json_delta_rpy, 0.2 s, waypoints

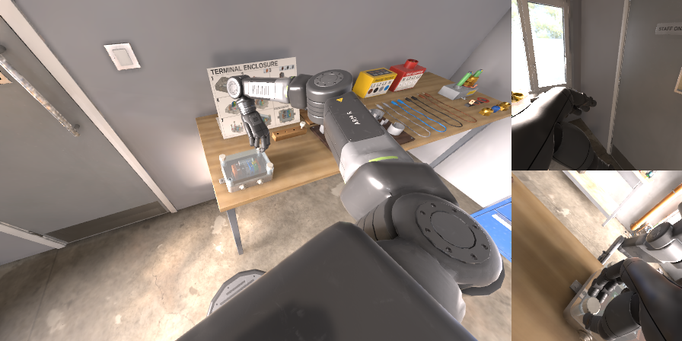R 473 -324 89, 0 0 -100, -100 -1 0, 22, tips 15 27 125, 24 65 125, 6 63 125, -10 40 66, -22 39 59. L 295 445 448, 74 -9 -66, -40 -86 -33, 96, tips 15 12 123, 21 -106 124, 4 -106 125, -13 -107 122, -28 -104 102. Base. Head -32 50. Camera 60 -40 553, 53 -34 -78, -54 -84 1

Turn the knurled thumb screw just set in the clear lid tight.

{"right": {"position": {"x": -0.7, "y": -0.1, "z": -0.2}, "rotation": {"roll": 0.0, "pitch": 0.0, "yaw": -1.5}, "grip": 0.20, "thumb": {"thumb_x": 0.4, "thumb_y": -1.7, "thumb_z": -0.1}, "index": {"index_x": 0.0, "index_y": -4.7, "index_z": 0.0}, "middle": {"middle_x": 0.5, "middle_y": -2.5, "middle_z": 0.2}, "ring": {"ring_x": -0.1, "ring_y": 0.0, "ring_z": -0.7}, "little": {"little_x": 0.1, "little_y": 0.2, "little_z": -0.1}}, "left": {"position": {"x": -0.2, "y": -0.1, "z": 0.0}, "rotation": {"roll": 0.0, "pitch": -0.1, "yaw": 0.0}}, "base": {"forward": 0.1, "left": -0.2, "turn_left": 0.0}}
